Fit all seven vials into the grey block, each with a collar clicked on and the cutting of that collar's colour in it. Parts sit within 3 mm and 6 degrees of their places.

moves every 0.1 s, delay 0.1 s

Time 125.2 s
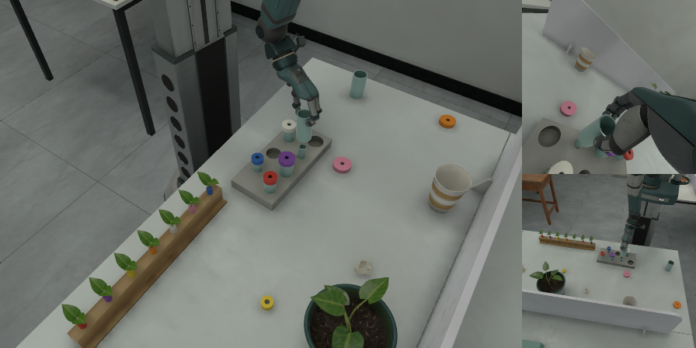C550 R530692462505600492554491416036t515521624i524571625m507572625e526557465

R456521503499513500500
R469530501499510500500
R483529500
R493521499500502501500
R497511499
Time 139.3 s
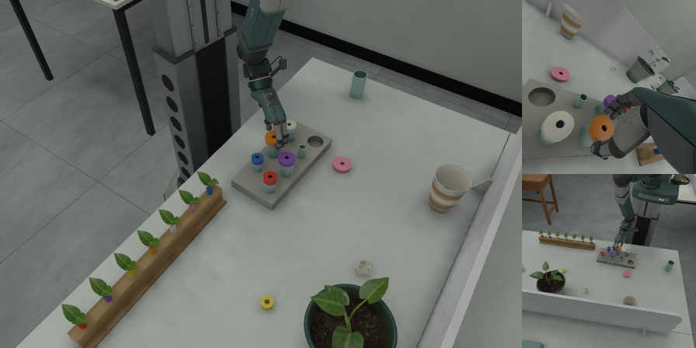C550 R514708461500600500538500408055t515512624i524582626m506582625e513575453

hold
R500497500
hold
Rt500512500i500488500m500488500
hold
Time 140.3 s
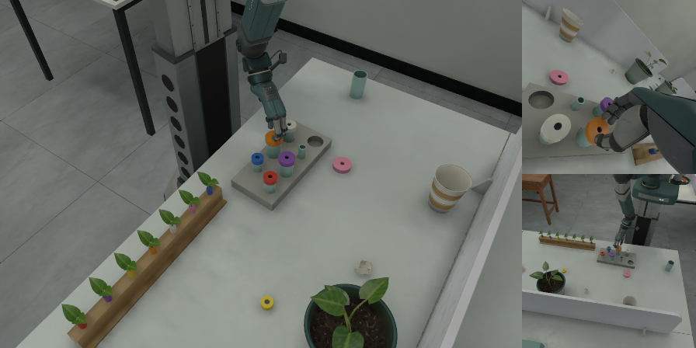C550 R513705461500600500538500408027t515526624i524567626m506568625e512571454

Rt500506499i499496499m500496499
R500502500t500501500i500499500m501500500
R500505500i500501500
R500507500
R500507499
R499507500
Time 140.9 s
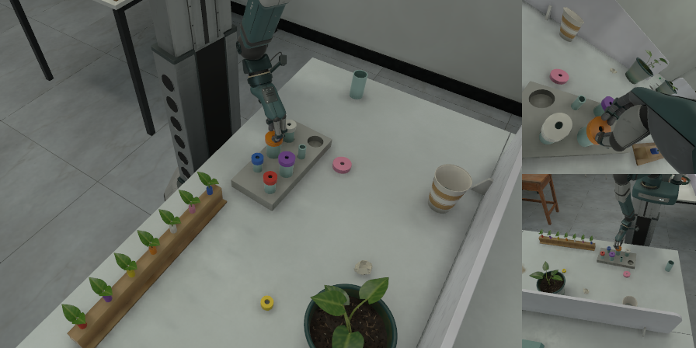C550 R513706461500600500538500408023t515528624i524566625m507566625e513573454

R499509500m499500500
R500511500
R500513500m499500501
R499514500i501501501
R499514500t501503500m500500501
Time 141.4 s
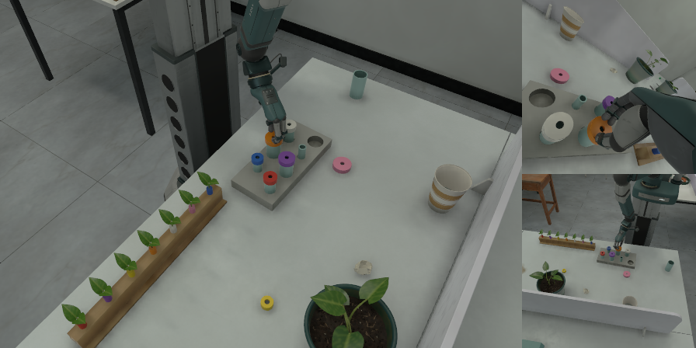C550 R514707461500600499538499408024t515527624i523565625m506566625e513574453

R499509500t501502500
R499499500t500501500i500502500m500501500
R499494500t500498500i500503500m500502500
R500495500500500500500m500502500
R500497501
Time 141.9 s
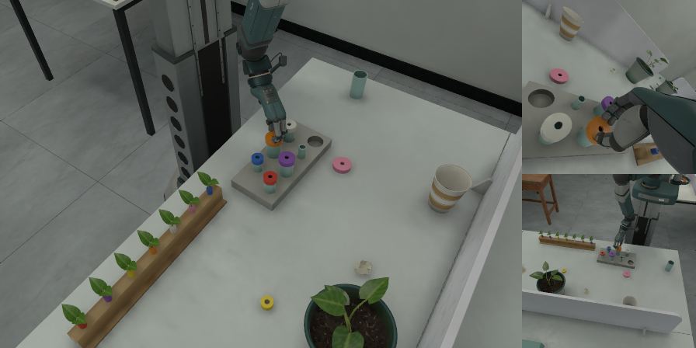C550 R513706461500600500538500408025t515527624i524567625m506567625e512573454

hold
hold
R508497495500498500500
R518495489500495500500
R532492482500493500500
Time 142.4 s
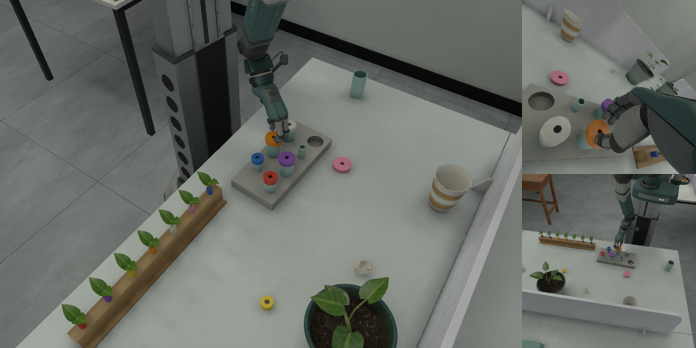C550 R516705460500600500540500408028t515526624i524568625m506568625e513571454

R543489476500491500500
R548488474500491500500
R550487473500491500500
R551487473500492500500
R550488473500493500500
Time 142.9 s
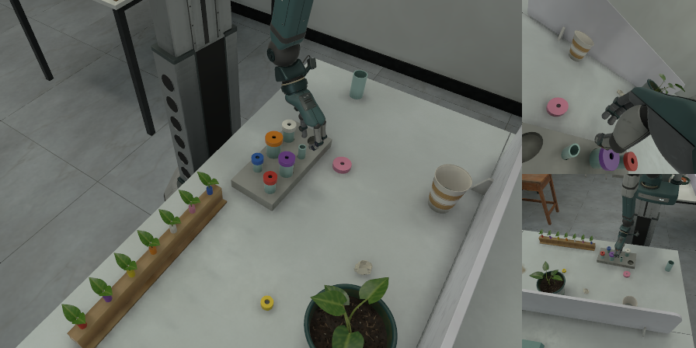C550 R539699447500600500554500416028t515526624i524568625m506568625e523559463

R548490474500494500500
R543492477500495500500
R532497483500497500500
R521501490500498499500
R510502496
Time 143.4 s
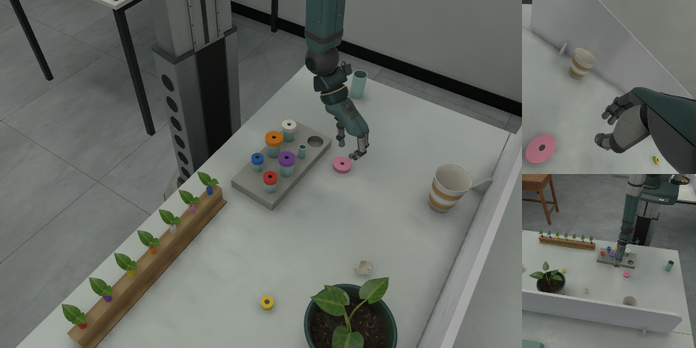C550 R560695435499600501561501421028t515526624i524568625m506568625e529556468

hold
R500500500
hold
B499500499
B494500492
B485500480
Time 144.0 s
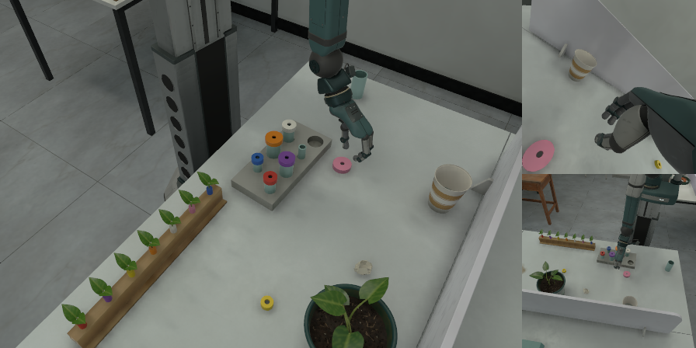C550 R561696434500600500561500421028t515526624i524568625m506568625e530557469

R498499500500500500500 B474501465
B464502451
B456502440
B451503434
R500500500 B447504428
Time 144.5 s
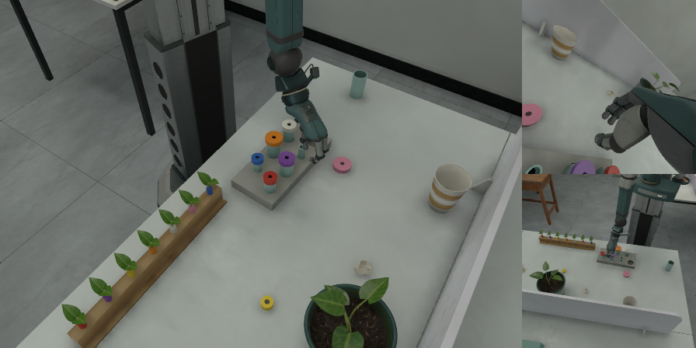C550 R531696434500600500548500412028t515526624i524568625m506568625e509557472

R499500500 B445504425
B447504429
B451503434
B456503441
B463502451
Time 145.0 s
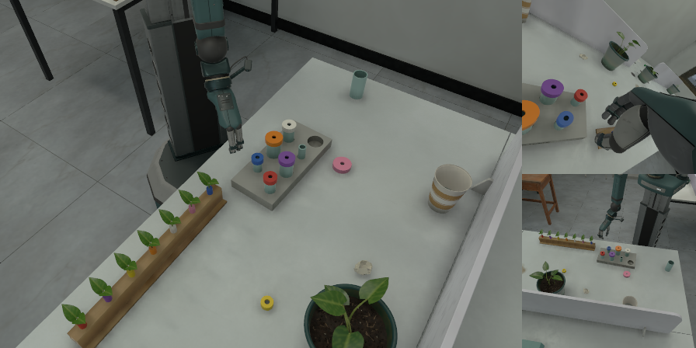C550 R483696444500600500523500403028t515526624i524568625m506568625e472557486

R500500499 B472502463
R501500499 B483501478
R502501499
B507501499
B520501499
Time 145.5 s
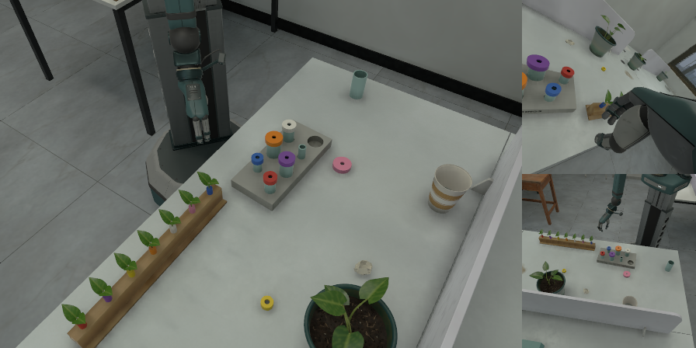C550 R467696451500600500514500401028t515526624i524568625m506568625e457557496

R500501498 B534500496
B544500494
B553500495
B560500497
B564500497
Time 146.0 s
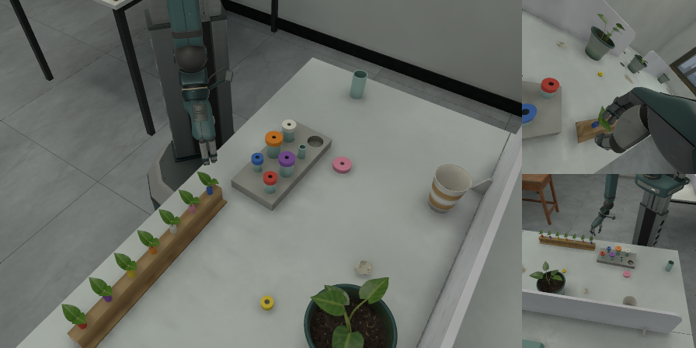C550 R473696430500600500514500401028t515526624i524568625m506568625e462557478

B564500497
B563500497
B558500498
B550500499
B539500499
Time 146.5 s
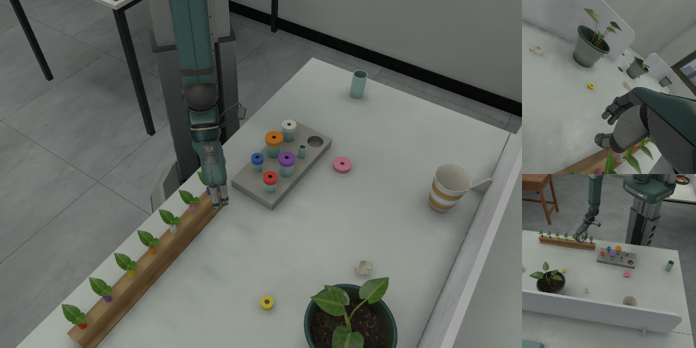C550 R481696398500600501513501401028t515526624i524568625m506568625e470557446

B527500498
B514500498
hold
hold
hold
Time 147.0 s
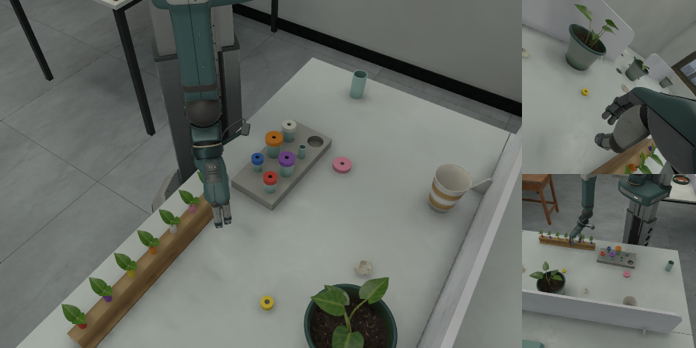C550 R482696388500600500513500401028t515526624i524568625m506568625e473557434

hold
hold
hold
hold
hold
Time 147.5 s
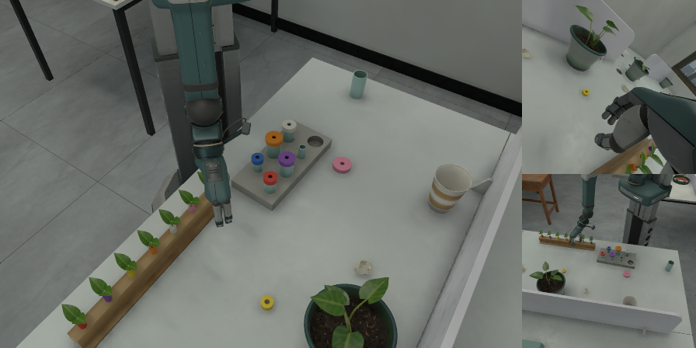C550 R483696388500600500513500401028t515526624i524568625m506568625e473557434

hold
R504504493500499500500
R509510485500498500500t500494500i500506500m500507500
R516518475500497500500t500493500
R522524467500497500500
R525526462500497500500
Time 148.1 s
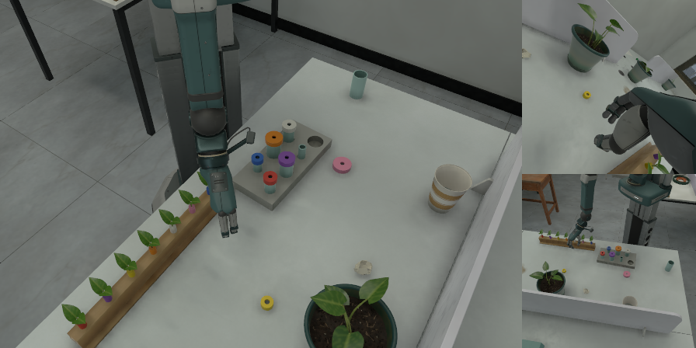C550 R486700382500600500515501401036t515522624i524573625m506573625e475562433

R526527460499496500500
R527528460499496500500
R527528461499497500500
R524527464499498499500
R521525468499498500500
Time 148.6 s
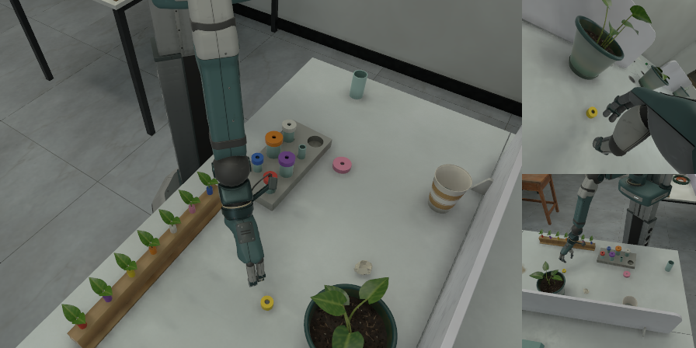C550 R500715362500600501522501402041t515519624i524574625m506575625e481584430

R515520477499498500500
R509514487
R504508494
hold
hold
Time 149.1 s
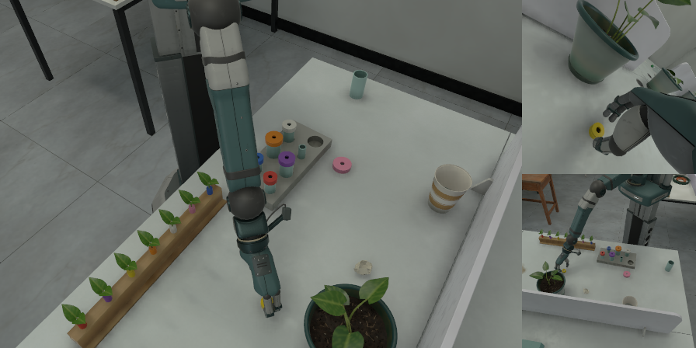C550 R507724351500600500524500403041t515519624i524574625m506575625e483603432

hold
R500503500
R500507500
R500511500
R500512500
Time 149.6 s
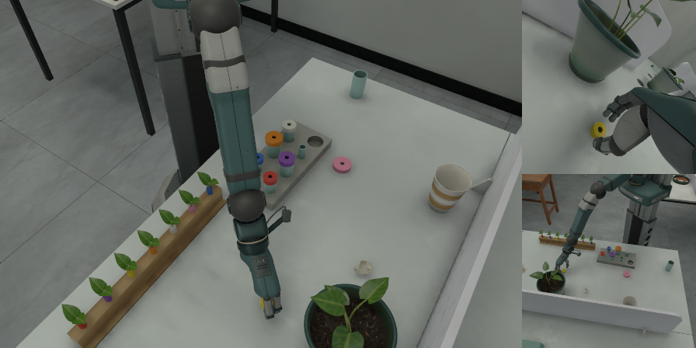C550 R507726351500600500524500403041t515519624i524574625m506575625e483605432

R500512501
R500510500
hold
hold
hold
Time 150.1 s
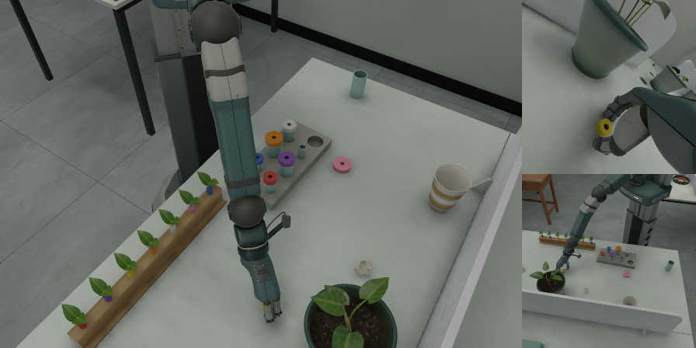C550 R507731351500600500524500403041t515519624i524574625m506575625e482611434

Rt500505500i500496500m500495500
hold
Rt500505500i500496500m500495500
Rt500504500i500496500m500495500
Rt500503500i500496500m500495500
Rt500503500i500496500m500495500
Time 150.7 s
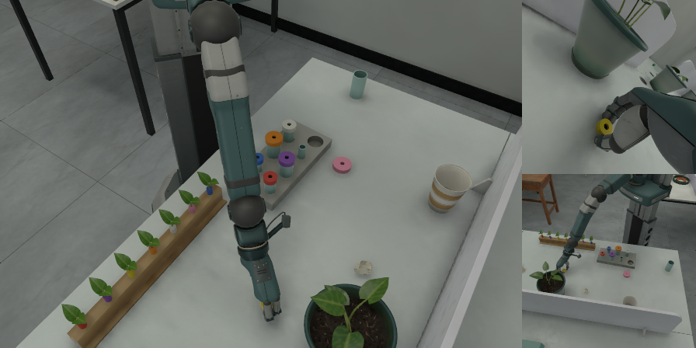C550 R507731351500600500524500403029t515525624i524569625m506568625e482611434

Rt500503500i500496500m500495500
Rt500499500i500496500m501500500
Ri500496500m500501500
R500501500t500502500i500501500m500499500
Rt501507499i500500499m500496499
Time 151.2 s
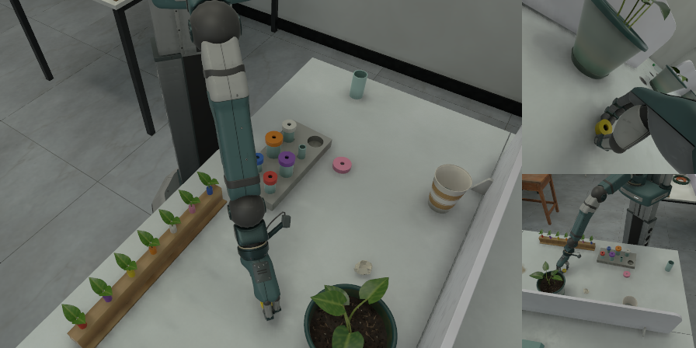C550 R507731351500600500524500403026t515524624i524564625m507566626e482611434

Rt501508499m500496499
R500499501i499498500
R500493501t500507499i499497500
R501484504m500496499
R506477515500498500500
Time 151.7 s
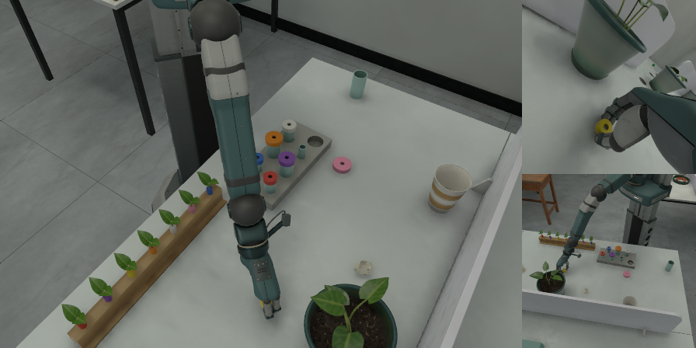C550 R507729351500600500524500403024t515526624i523565625m507565626e483609433

R512474528500497500500t500507498
R517477540499495500500i500497499m499495498
R520481546499494500500
R523485550499493499500
R523487551498493499500
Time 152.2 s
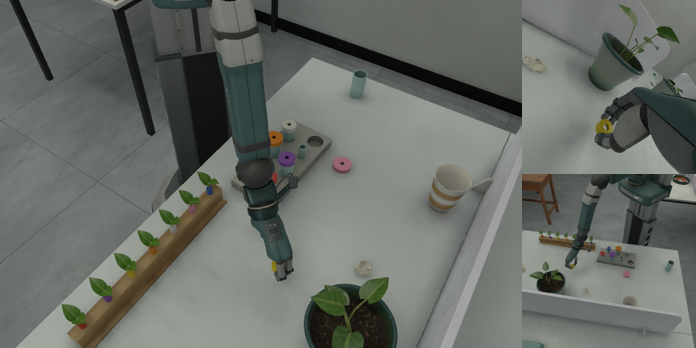C550 R515717369500600498532498405023t515526624i524565625m506565625e489587432

R522488552498492499500
R521489552498492499500
R520489553498492499500
R518489553498492498500
R516488554497492498500
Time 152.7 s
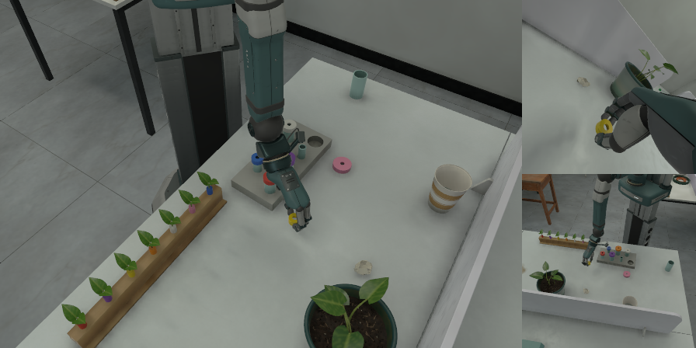C550 R525711397503600493545492411023t515526624i524565625m506565625e499574437

R513488555497492498500
R510489555498491498500
R508489555498491499500
R507489555498491498500
R505490556498490498500
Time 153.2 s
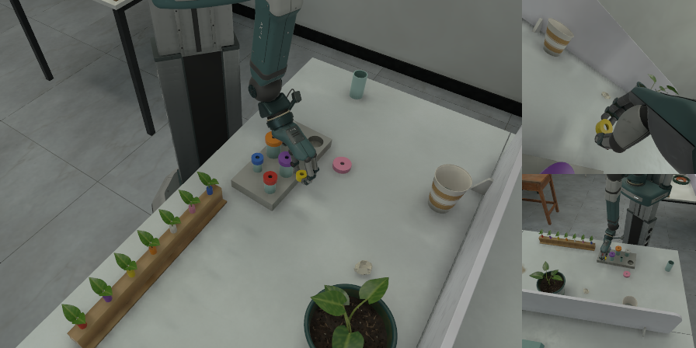C550 R530704425508599488558486420023t515526624i524565625m506565625e510568445

R504492557499489499500
R504496556499489499500
R505506550500489499500
R504514542500490499500
R503518527500494499500
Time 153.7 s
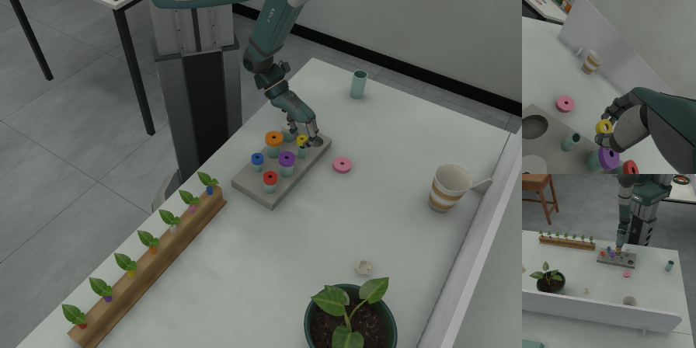C550 R532703453512599488572483433023t515526624i524565625m506565625e523571455

R502517513500497499500
R502511504
hold
hold
hold
R500505500
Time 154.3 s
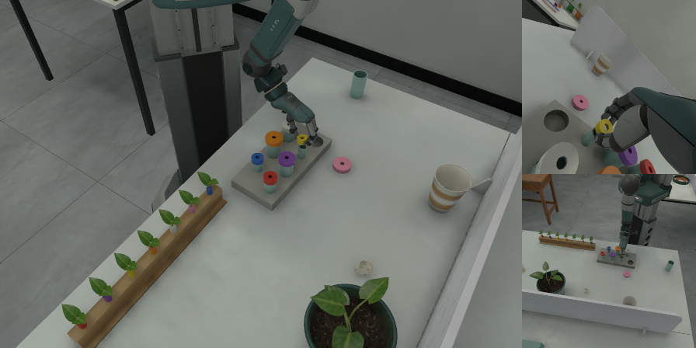C550 R533709458513598488575482436023t515526624i524565625m506565625e527580458

R500511500
R500511501
R500508500
R501504499501500502500
R502502498503500503500
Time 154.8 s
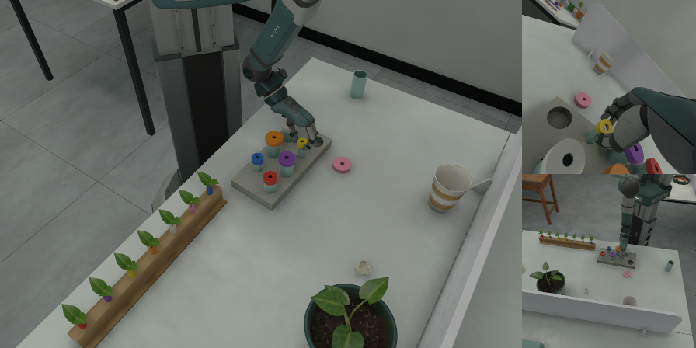C550 R533713458514598488575482436023t515526624i524565625m506565625e528584458

R503502497505500506500
R503504497507500508500t499508498
R502504498507500508500
R500504500505500506500t499506499m500497499
Rt500502500i500499500m500499500
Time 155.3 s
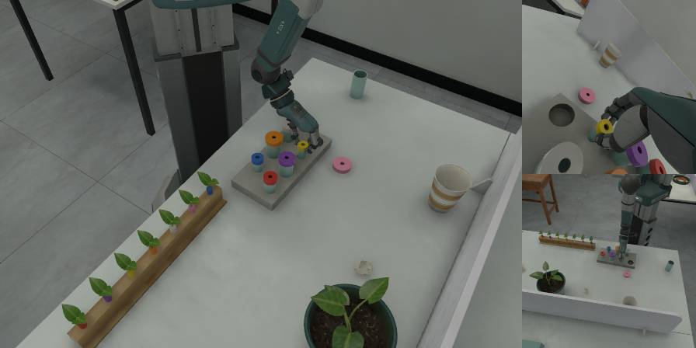C550 R534715458503600498576496435023t515526624i524565625m506565625e527579458

R500501500501500501500t501499500i500501500m500501500
Rt501497500i500504500m500503500
Rt501495500i500505500m500505500
hold
Rt500499500i500503500m500504500
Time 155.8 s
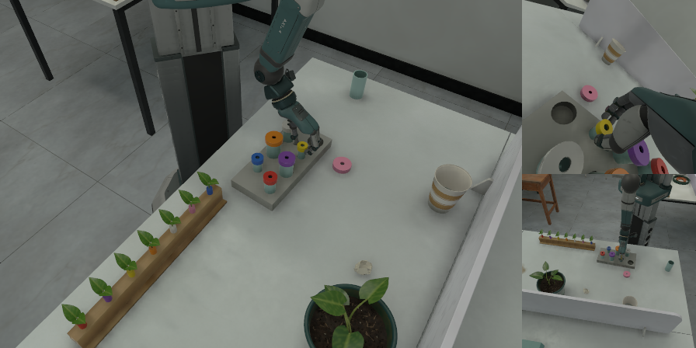C550 R534716458500600500576500435029t515523624i524568625m506568626e527578458

Ri500502500
R500499500i500502500
R499494500
R499489500
R498486501
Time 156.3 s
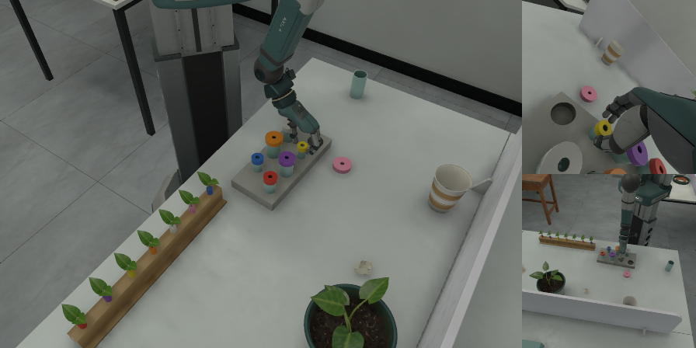C550 R534714458500600500576500435035t515522624i524572625m506572626e527577458

R498487501
R499492500
hold
R500500500
Rt500505500i500496500m500494500
hold
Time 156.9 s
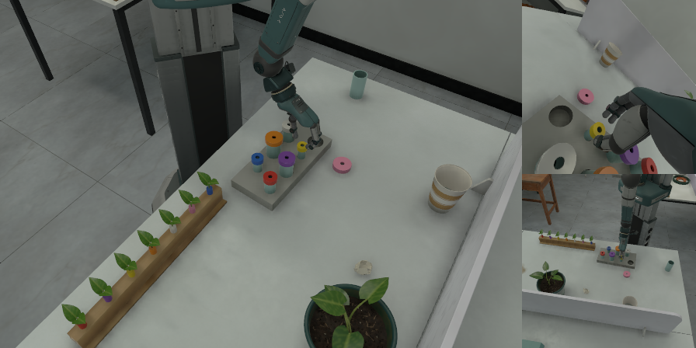C550 R533710458500600500576500435035t515522624i524572625m506572626e526572459

Rt500505500i500496500
Rt500504500i500496500m500494500
Rt500504500i500496500m500494500
Rt500504500i500496500m500494500
Rt500504500i500495500m500494499
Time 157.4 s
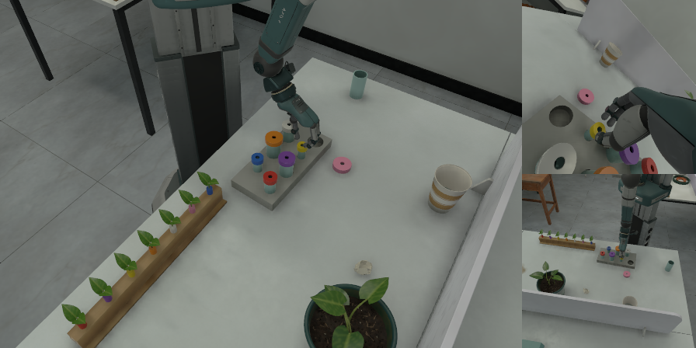C550 R533710458500600500576500435021t515529624i524566625m506563626e526572459

Rt500504500i500495500
Rt500504500i500495500
Rt500504500i500495500
Ri500498500m500501500
Rt500503499i500498500m500498500
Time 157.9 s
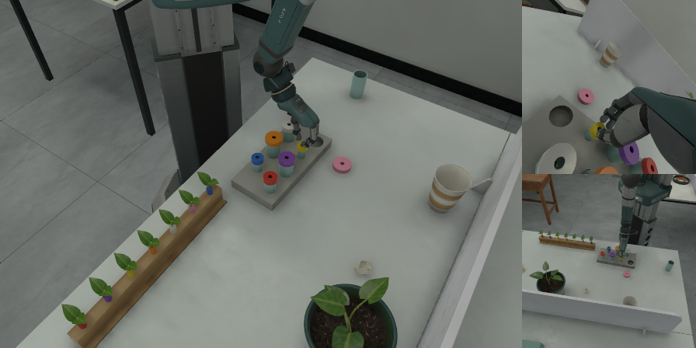C550 R533710458500600500576500435008t516534624i524559625m506557625e526572459

Rt499502500m500499500
Rt500503499i500498499
Rt500506498i499496499m500498499
R500503500t500501500i500499500m501500500
R500506500t500503499i499498500m500498499
R500508500t500503499m500498499
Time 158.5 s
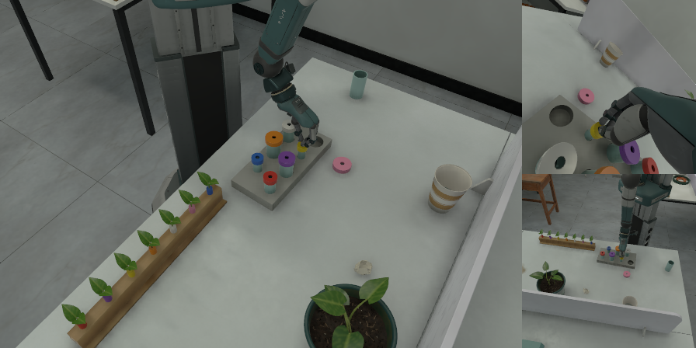C550 R533711458500600500576500435000t516540623i524555625m506555624e527572459

R500508500t500498501i500501500m500501501
R499507500
R499509500t499495502i501503501
R499511500i501504502m500503502
R499513500t499494503
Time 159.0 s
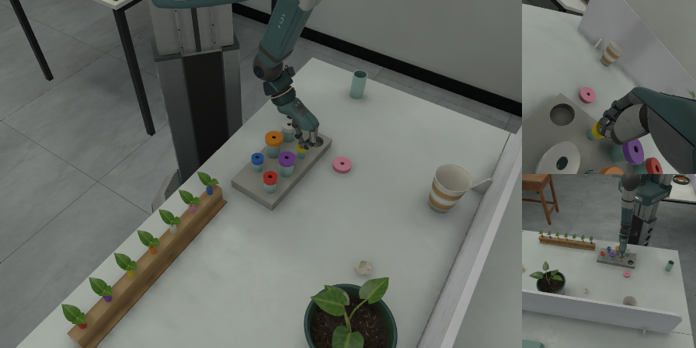C550 R533712458500600500576499435000t516541623i523554624m506554624e527575458

Rt499493503i501505502m500504502
R499512500t499490503i502508502m500507502
R499504500t499488502i502509502
R499495499t499486502m501507502
R499494499t499487502i501508502m501506502
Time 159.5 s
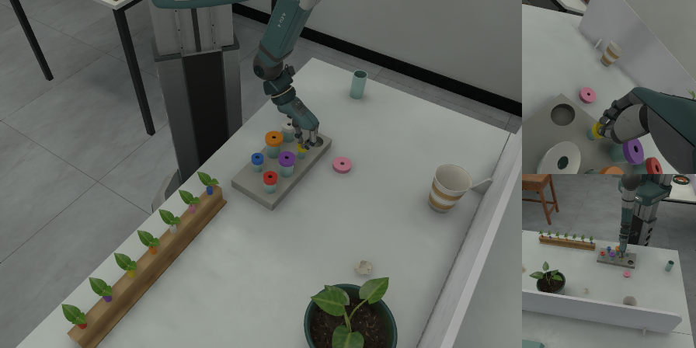C550 R533712458500600500576500435006t515537625i524558626m506559625e527575459

Rt500498500i500501500m500501500
Rt500504499i499497499m500498499
Rt500506499i499496499m500497499
R501499500i499497499m500497499
R503495505500498500500
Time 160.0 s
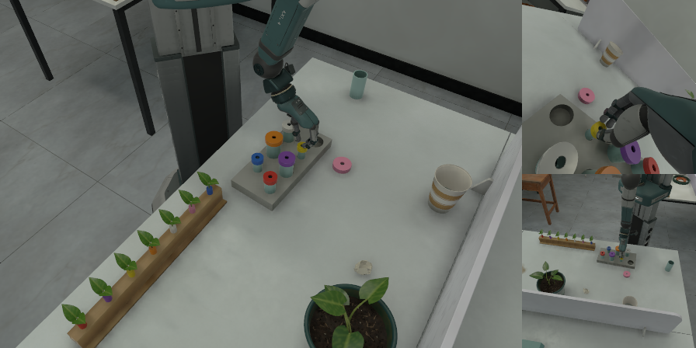C550 R533711458500600500576500435011t515534625i524560626m507560626e527573458

R507492511500496500500t500495500i500505500m500505500
R516492522500491500500t500482500i500518500m500518500
R523493533500487500500t500477500i500519500m500523500
R527495541500485500500i500518500
R529496544500484500500m500510500
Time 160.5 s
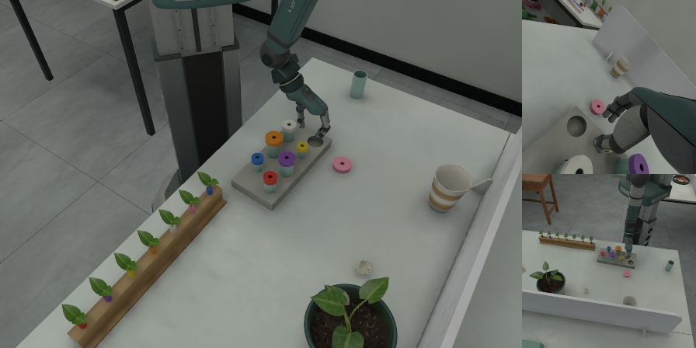C550 R541707469500600500585500447044t515517625i524575626m507577625e532569467

R530497545500484500500
R531498545500484500500
R531499546501484500500
R531499546501485500500
R530498546501486499500
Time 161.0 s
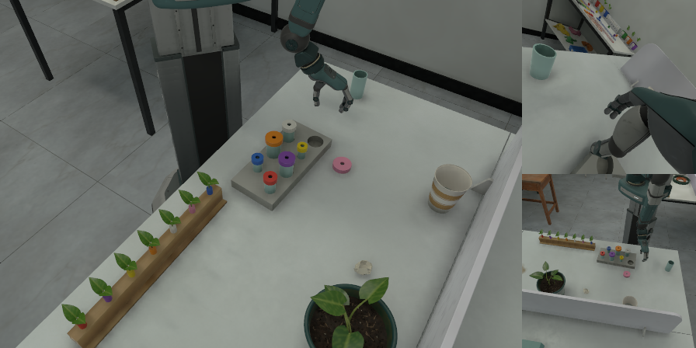C550 R556706492499600500597501474057t515511625i524582626m507583625e542566489

R530498546500486499500
R529498546500487500500
R530498545500488500500
R530499546501488500500
R529500545500489500500
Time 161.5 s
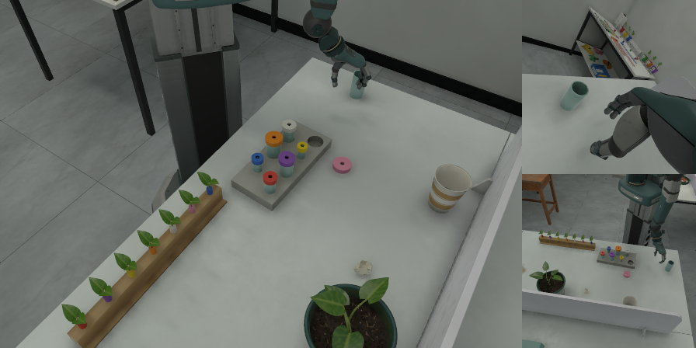C550 R572705515500600500600500499057t515511625i524582626m507583625e545564510

R527501541500491499500
R523502537501492499500
R516503527500494500500
R510505517
R505504508501499500500
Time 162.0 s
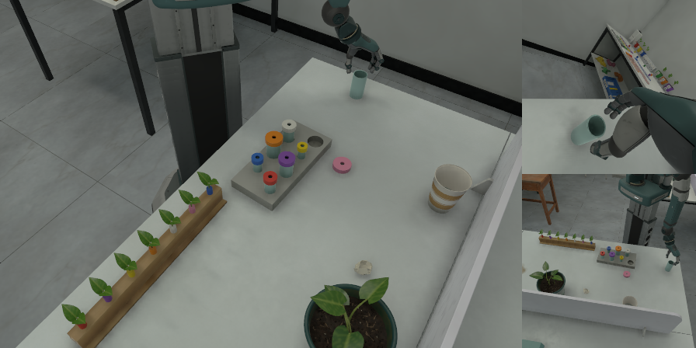C550 R584706533499600499599501513057t515511625i524582626m507583625e545566523

R501501503
hold
hold
R500505500
R500510500
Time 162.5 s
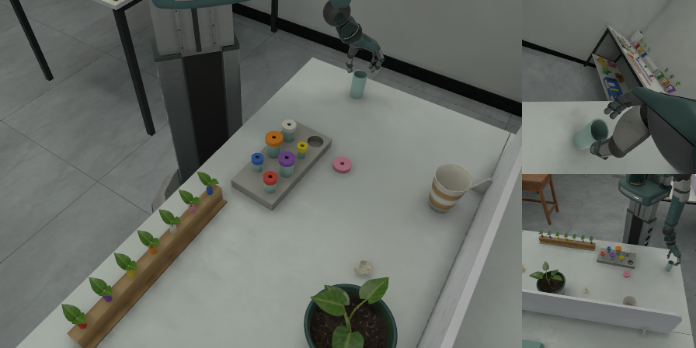C550 R585707534500600500599500514057t515511625i524582626m507583625e545567525

R500512500
R500512500
R500511500
R500510499
R500506499
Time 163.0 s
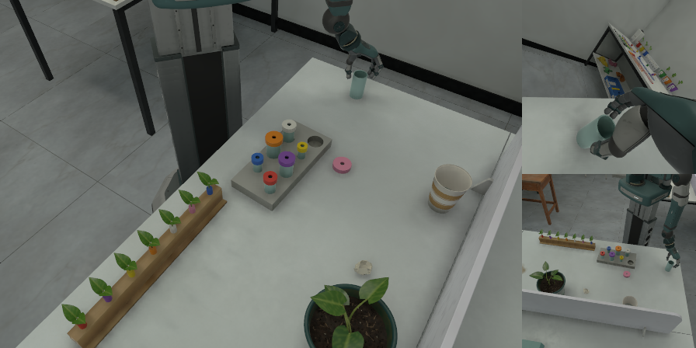C550 R585713534500600500599500514057t515511625i524582626m507583625e546573525

hold
hold
Rt500506500i500496500m500495500
hold
Ri500495500m500495500
Rt500505500i500495500m500495500
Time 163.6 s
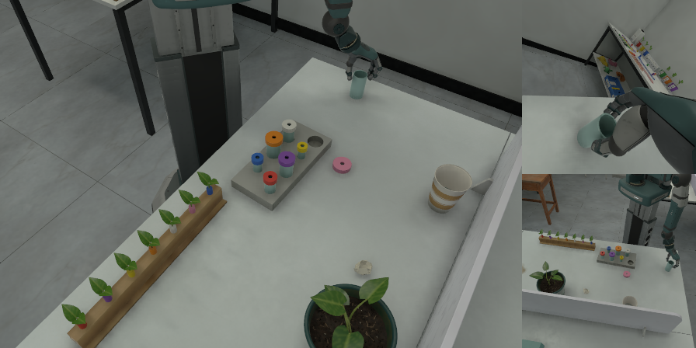C550 R585714534500600500599500514048t515515625i524579626m507579625e546574525

Ri500494500m500495500
Rt500504500i500494500m500495500
Rt500499500i500499500m500498500
Rt501505499i500498499m500499499
Rt501509498i499497499m500497499
Rt501513498i499495499m500496499
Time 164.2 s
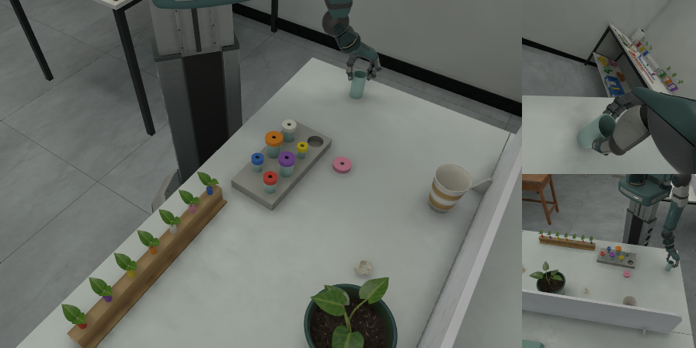C550 R585714534500600500599500514042t515517625i524574626m507574626e546574525

R500499500t501511498i499494499
R499493500i500493499m499495499
R497487497500500500500
R491485488500502500500
R485486478500505499500
